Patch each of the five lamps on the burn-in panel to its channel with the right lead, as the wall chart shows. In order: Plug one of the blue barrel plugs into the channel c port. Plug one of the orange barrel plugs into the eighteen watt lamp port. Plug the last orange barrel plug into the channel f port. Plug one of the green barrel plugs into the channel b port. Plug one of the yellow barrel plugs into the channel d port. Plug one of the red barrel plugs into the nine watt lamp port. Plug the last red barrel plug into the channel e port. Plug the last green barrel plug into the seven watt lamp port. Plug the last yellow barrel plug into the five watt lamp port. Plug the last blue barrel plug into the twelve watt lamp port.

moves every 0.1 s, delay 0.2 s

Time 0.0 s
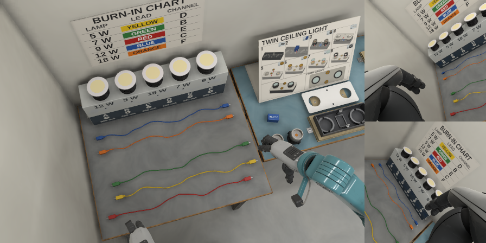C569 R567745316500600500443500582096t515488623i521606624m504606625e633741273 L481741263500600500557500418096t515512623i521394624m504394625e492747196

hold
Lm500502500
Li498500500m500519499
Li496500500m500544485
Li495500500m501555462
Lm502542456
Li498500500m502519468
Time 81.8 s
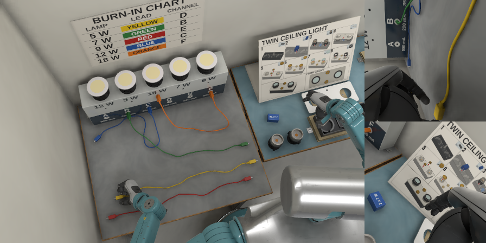C569 R627823386502600493474508596096t515488623i521606624m504606625e676817328 L442856312435574483525500403018t515476624i515430625m507456574e466787232

L500506500
hold
hold
hold
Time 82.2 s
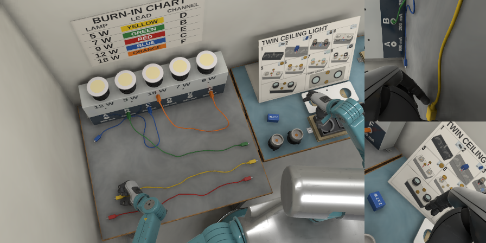C569 R627823386502600493474508596096t515488623i521606624m504606625e676817328 L442859312435574483525500403018t514477624i515430625m507456574e467790232

Le507508495
Le516517490
Lt502499500e522523489
Le525525490
Le526525492
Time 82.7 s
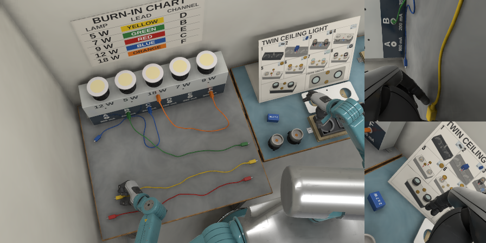C569 R627823386502600493474508596096t515488623i521606624m504606625e676817328 L442859312435574483525500403018t514477624i515430625m507456574e470793230

Lt501496500i500503500e524522494
L500503499t501495500i500504500
Li500505500
Lt502495500i501506500
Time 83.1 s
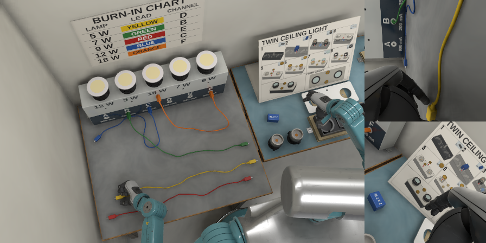C569 R627823386502600493474508596096t515488623i521606624m504606625e676817328 L442859312435574484525500403017t514476624i515430625m507456574e480803227

Lt502495500i501506500
Li501507500
Lt501495500i501508499
Lt501495500i501509499
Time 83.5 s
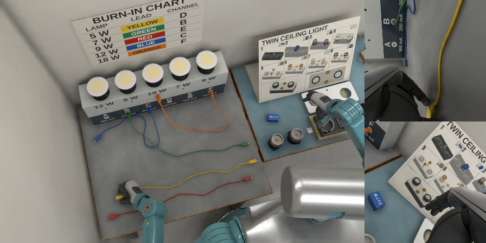C569 R627823386502600493474508596096t515488623i521606624m504606625e676817328 L442859313435574484525501403012t514472624i515433626m507456574e481804227

Lt501495500i501509499
Lt501495500i501508499
Lt501495500i501509499
Lt500495500i501509499
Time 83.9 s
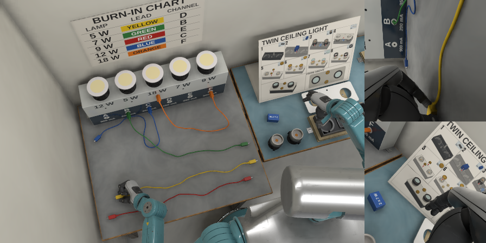C569 R627823386502600493474508596096t515488623i521606624m504606625e676817328 L442858313434574484525501403005t514467625i515437626m507456574e481804227

L500501499t501497499i501506498
L499492504498501499500t502488495i503516494m500500499
L499479510497504500500t503479491i505524489m500500497
L503465517495510503500t503477491i504522491
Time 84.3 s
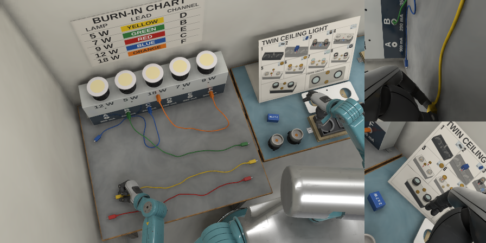C569 R627823386502600493474508596096t515488623i521606624m504606625e676817328 L442858313435574484525500403002t515465625i515440626m507456574e481804227

L509459520492514504500t501485495i502513495m500500497
L513456521491516505500t501487496i502511496m500500497
L515455521491517505500t501485495i502513495m500500497
L517455521491517505500t502482494i503516494m500500497
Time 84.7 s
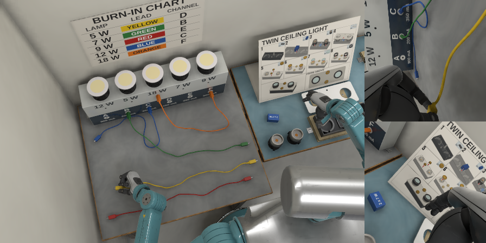C569 R627823386502600493474508596096t515488623i521606624m504606625e676817328 L444843320429570488509493401001t515465624i516442626m507456570e473797230

L520457522492517504500t502480493i503519493m500500497
L524462523492516504500t503477491i504521491m500500497
L528468522492516505500t503480492i504520492m500500497e485483532
L532476521492515505500t502483494i502518494m500500497e496512530
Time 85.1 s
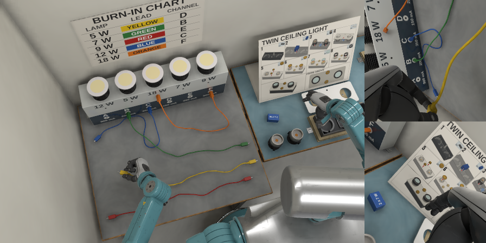C569 R627823386502600493474508596096t515488623i521606624m504606625e676817328 L452824330423564499485480403001t515464624i516441626m507456567e461784238

L536484522492515504500t503486495i499515494m500500497e505532534
L541491524492516504500t504489497i499513495m500499498e509537541
L544497525492516504500t504488496i502515495
L544504528492517505500
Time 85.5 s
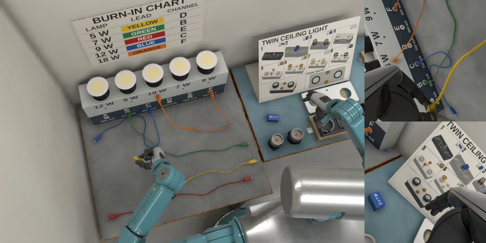C569 R627823386502600493474508596096t515488623i521606624m504606625e676817328 L466815339419558509466467412000t514464624i516441626m507456563e459786252

L541510531492517505500t502488496i502513496
L533518534492517504500t502485495i502515495
L525524537492517504500t502483494i503518493
L518529538492517505500t503480493i504520492e517513526
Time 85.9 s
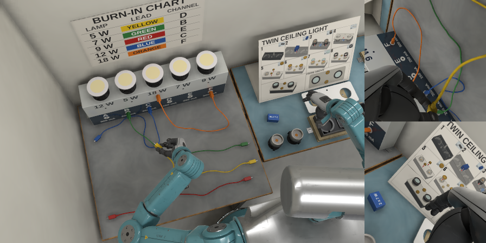C569 R627823386502600493474508596096t515488623i521606624m504606625e676817328 L484818352419554523449454428001t515464624i516441626m507455562e466799272

L512532539492517505500t503478491i504523490e517512523
L509534539492518504500t504475490i504525489e515508522
L507534539491518504500t504475489i502526488
L505533540491517504500
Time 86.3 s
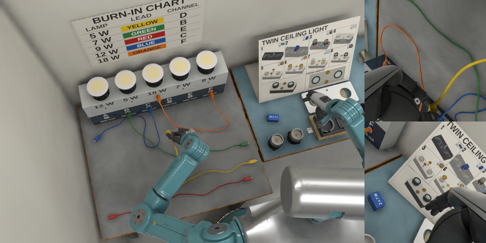C569 R627823386502600493474508596096t515488623i521606624m504606625e676817328 L492830368422552536437441449000t515464624i520441626m507455562e474805284

L503531541492517504500t504475489i505527487
L499526539494515503500
L496520535495511502500
L494514528497507501500
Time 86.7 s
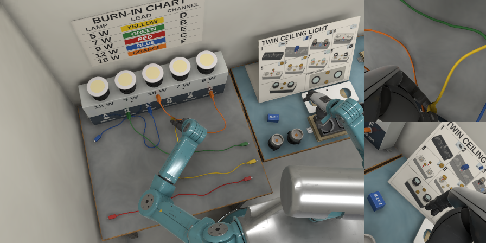C569 R627823386502600493474508596096t515488623i521606624m504606625e676817328 L495843386429552548432432474001t514464624i516441626m507455562e480806296

L493509522
L495505513
Lt504476490i505525489
Lt503483494i503518493
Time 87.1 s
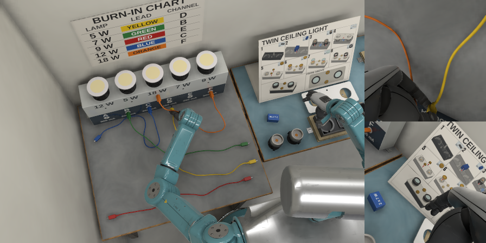C569 R627823386502600493474508596096t515488623i521606624m504606625e676817328 L493849398432552552431429482001t514464624i516442626m507455562e485804305

Lt502488496i502513495
hold
L499500503501497501500
L499499506503495501500
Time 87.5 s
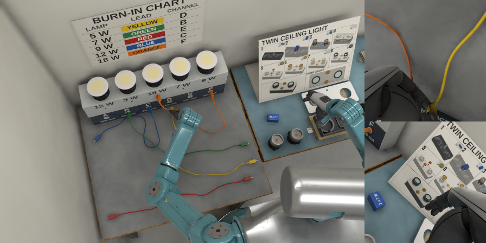C569 R627823386502600493474508596096t515488623i521606624m504606625e676817328 L493849398433552552431430482001t514464624i516441626m507455562e486804305

L499499507503496501500
L498500506
L498500506500499500500
L498500506
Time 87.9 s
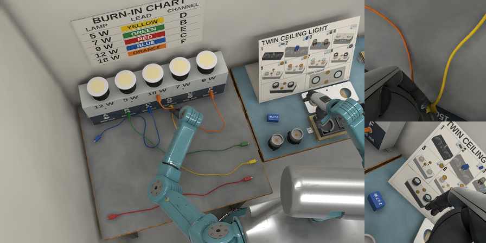C569 R627823386502600493474508596096t515488623i521606624m504606625e676817328 L492849400429550550433429476001t514464624i516441626m507455562e487804306

L499500505
L498500504
L498499504
Lt502485495i503516494
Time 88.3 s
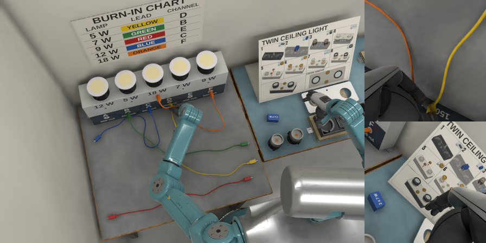C569 R627823386502600493474508596096t515488623i521606624m504606625e676817328 L492849402429550549433429476001t514464624i516441626m507455562e489803308

Lt502483494i503519493
Lt503480493i504521492
Lt503477491i505525490
L498499503t503474489i504527488
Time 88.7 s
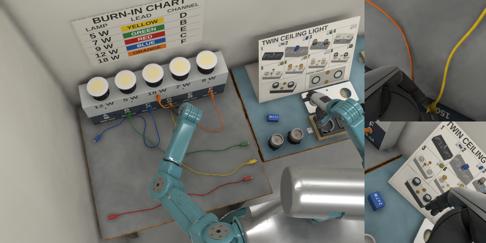C569 R627823386502600493474508596096t515488623i521606624m504606625e676817328 L492849403429551549433430476001t515464624i516441626m507455562e489803309

L497500504i503527487
L496498506
L495498507
L495498507
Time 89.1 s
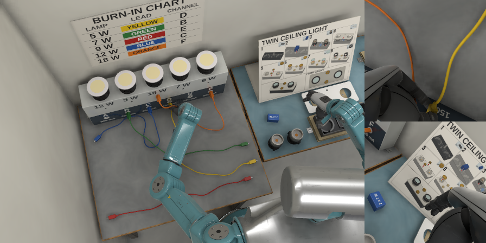C569 R627823386502600493474508596096t515488623i521606624m504606625e676817328 L491849403429551549433429477001t515464624i517442626m507455562e489803309

L495498507
L496498507
L497498508
L497499508
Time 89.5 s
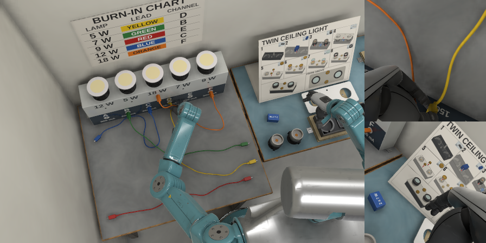C569 R627823386502600493474507596096t515488623i521606624m504606625e676817328 L491849404429551549433429477001t515464624i517442626m507455562e489802310

L496500507
L497500502
L498500500
hold
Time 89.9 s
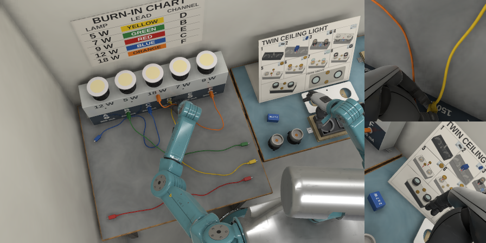C569 R627823386502600493474507596096t515488623i521606624m504606625e676817328 L491849405429551549433430477001t515464624i517442626m507455562e490802311

hold
Li504526488
L498500502t503480492i503520491m500500502
Lt501496498i500505497m500503504
L500499501t501509500i499491499m500501509
L508493494t501512501i499488500m500501506
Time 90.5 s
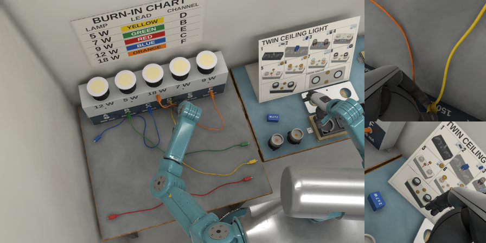C569 R627823386502600493474508596096t515488623i521606624m504606625e676817328 L491849405429551550433430476001t514464624i516442626m507455563e490802310

L517486485501498500500t501513500i499488500m499500505
L521483472504493498500t500511500i499490500m499500505
L519482463507487496500t500504500i500497500m499500504
L509487456508484495500t500499500i500501500
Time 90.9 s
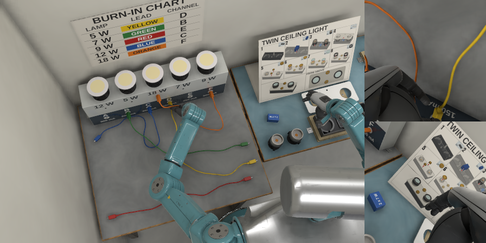C569 R627823386502600493474508596096t515488623i521606624m504606625e676817328 L496845400428550549433430474017t516476624i515430625m506457571e489803309

L499493453508484495500m500499501
L492498451508484495500
L488500450508483495500i500502500
L486502451508483495500
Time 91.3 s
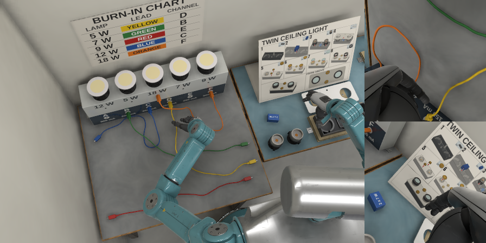C569 R627823386502600493474508596096t515488623i521606624m504606625e676817328 L498840381423551539436440452019t516477624i515429625m506457574e484809296

L485503452508484496500
L480503454508484496500
L475502457508484495500
L469503461508484495500
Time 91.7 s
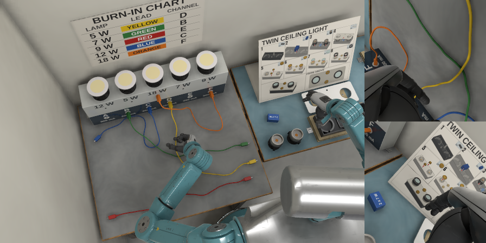C569 R627823386502600493474508596096t515488623i521606624m504606625e676817328 L491841360419553526446451431018t516477624i515430625m506456574e477812278

L464503466507484496500
L460503470507484496500
L457503473508484495500
L456503474508484495500
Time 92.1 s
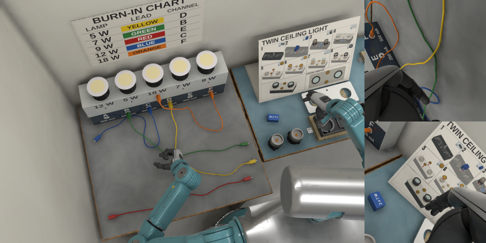C569 R627823386502600493474508596096t515488623i521606624m504606625e676817328 L477842344419557513461464415018t516477624i515430625m506456574e470806259

L456504474508484496500
L457504472508484496500
L458503469508484495500e492466475
L461503467508484495500
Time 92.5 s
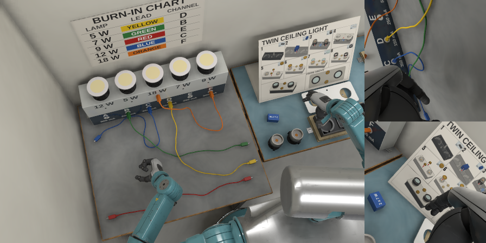C569 R627823386502600493474508596096t515488623i521606624m504606625e676817328 L458844332421562501480477405018t516477624i515430625m506456574e464794246

L464504465508484495500
L468505462508484495500
L472505458508484496500
L480507456508484496500
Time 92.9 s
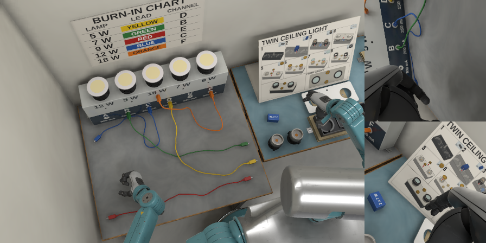C569 R627823386502600493474508596096t515488623i521606624m504606625e676817328 L442845318428568492502490401018t516477624i515430625m506456574e462780235

L489508458507486497500
L498508465504491498500
L503507473
L503505485500499500500
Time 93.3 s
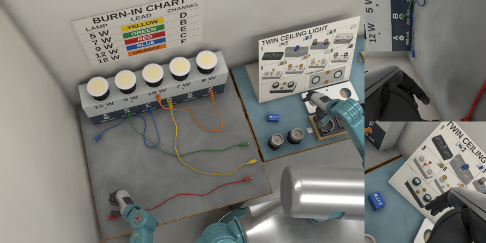C569 R627823386502600493474508596096t515488623i521606624m504606625e676817328 L435849300435574485522500403018t516477624i515430625m506456574e473783218

L501502495
hold
hold
hold
hold
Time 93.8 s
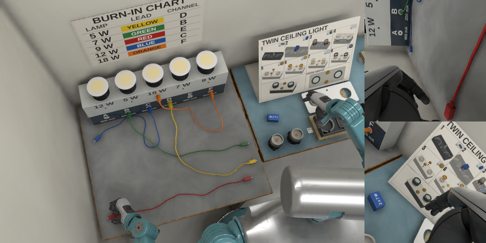C569 R627823386502600493474508596096t515488623i521606624m504606625e676817328 L436850294435574484524500403018t516477624i515430625m506456574e478784212

L501500501
hold
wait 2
L500508499500499500500
L500515498500498500500
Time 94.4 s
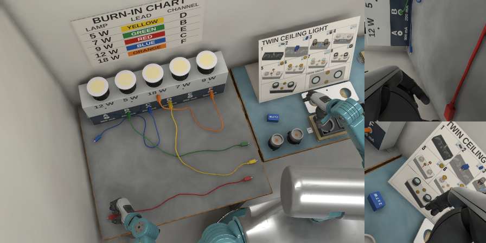C569 R627823386502600493474508596096t515488623i521606624m504606625e676817328 L436850295435574484524500403018t516477624i515430625m506456574e478784212

L499516498
L499515499500499500500e501507503
L500513499
L500510500
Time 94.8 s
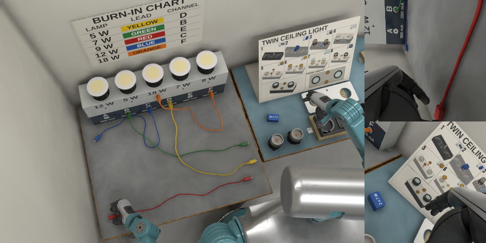C569 R627823386502600493474508596096t515488623i521606624m504606625e676817328 L436856294435574483526500403018t516477624i515430625m506456574e480787213

hold
Lt500499500
L500502499t501491499i501508499m500500498
Lt502484497i502514497m500500497
Lt503480495i503520495m500500497
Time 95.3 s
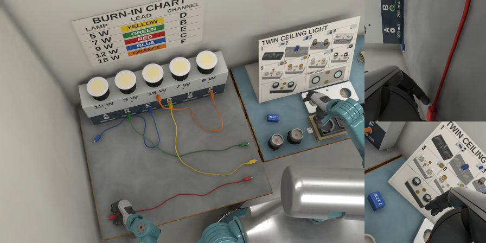C569 R627823386502600493474508596096t515488623i521606624m504606625e676817328 L436859294435574482526500403018t514477624i515430625m506456574e480790214

L500503499t502479493i503521492m500500497
Lt502483494i503518493m500500497
Lt502483494i503518493m500500497
Lm500500497
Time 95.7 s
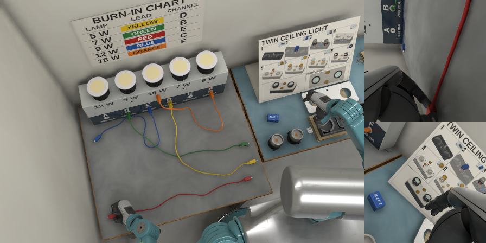C569 R627823386502600493474508596096t515488623i521606624m504606625e676817328 L436859294435574483526500403001t516464622i516440623m506456571e480790214

Lt503482493i503519493m500500497
Lt502481493m500500497
hold
Lt502480493i503520492m500500497
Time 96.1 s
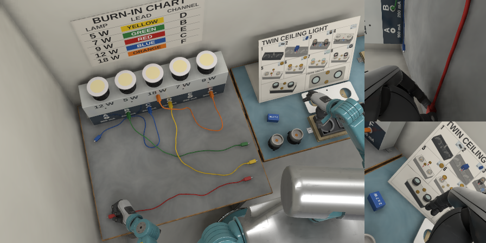C569 R627823386502600493474508596096t515488623i521606624m504606625e676817328 L436859294435574483526500403001t515464622i516441623m506456567e480790214

hold
hold
Lt503480492m500499499
L499502499
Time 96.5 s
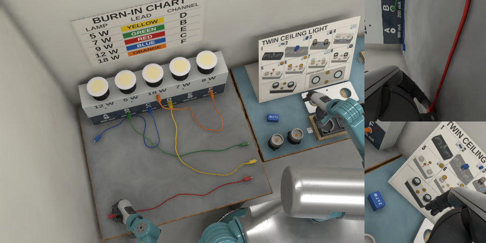C569 R627823386502600493474508596096t515488623i521606624m504606625e676817328 L436859294435574483526500403000t515464623i516441624m506456564e480790214

L499494504499501500500
L501484511498503500500
L511477523497508501500t503483493i503517493
L522478532496512502500t502490497i502510497m500500499
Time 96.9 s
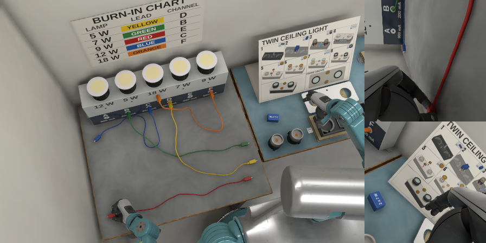C569 R627823386502600493474508596096t515488623i521606624m504606625e676817328 L436857295435574483525500403001t515464623i516441624m506455563e479789215

L531482537495515503500t501494498i501507498e476491523
L536486538495516503500e475493529
L539488539495517503500e478499533
L539489538494517503500t501491498i501509498
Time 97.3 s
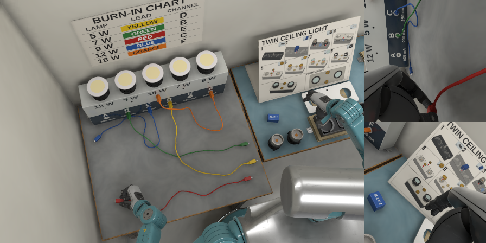C569 R627823386502600493474508596096t515488623i521606624m504606625e676817328 L446848309430571491507494400002t515465623i516441624m506455562e471785221

L539490537494516503500t501490497i501511497m500500501
L538490537495516503500t502487496i502513496
L539491538495517502500t502489497i502511496
L539491539495517502500t502487496i502513495
